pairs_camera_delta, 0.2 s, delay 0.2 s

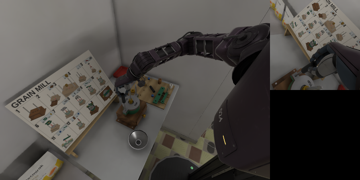R -58 22 630, 1 72 69, -100 -5 7, 10, tips 12 27 104, 20 51 105, 5 50 105, -9 36 47, -18 35 43. Base. Camera 742, -4 -67 -74

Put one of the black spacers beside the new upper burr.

position x=+0 y=+7 z=+8 grip=-10 thumb thumb_x=+1 thumb_y=+12 thumb_z=-4 index index_x=-1 index_y=-7 index_z=-2 middle middle_x=+0 middle_y=-5 middle_z=-2 ring ring_x=+0 ring_y=+0 ring_z=+0 little little_x=+0 little_y=+0 little_z=+0 | base forward=+0 left=+0 turn_left=+0.0
